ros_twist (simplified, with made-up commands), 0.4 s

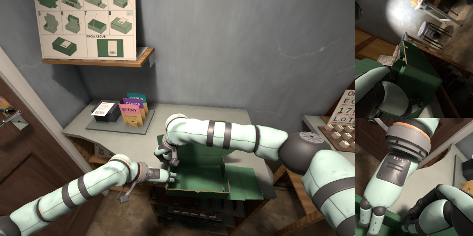R 442 99 874, -3 -27 -96, 24 93 -27, 0, tips 11 29 106, 17 34 102, 4 36 102. L 400 99 823, 33 -18 -93, -10 97 -22, 10, tips 12 -38 103, 17 -60 105, 4 -61 105. Base. Head 8 34. Camera 147 14 1369, 74 11 -66, 14 -99 -2

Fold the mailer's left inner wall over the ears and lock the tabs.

right_twist: {linear: {x: 0.009, y: 0.017, z: 0.040}, angular: {x: 0.01, y: -0.01, z: 0.00}}
right_gripper: {position: 0.000}
right_thumb: {thumb_x: 0.003, thumb_y: 0.017, thumb_z: -0.005}
right_index: {index_x: -0.002, index_y: -0.012, index_z: -0.005}
right_middle: {middle_x: 0.000, middle_y: -0.009, middle_z: -0.002}
left_twist: {linear: {x: 0.005, y: -0.001, z: 0.003}, angular: {x: 0.04, y: 0.00, z: 0.00}}
left_gripper: {position: 0.000}
left_thumb: {thumb_x: 0.001, thumb_y: 0.003, thumb_z: 0.003}
left_index: {index_x: 0.000, index_y: 0.003, index_z: -0.002}
left_middle: {middle_x: 0.000, middle_y: 0.000, middle_z: 0.000}
cmd_vel: {linear: {x: 0.000, y: 0.000}, angular: {z: 0.000}}
head: {pan: 0.00, tilt: 0.00}
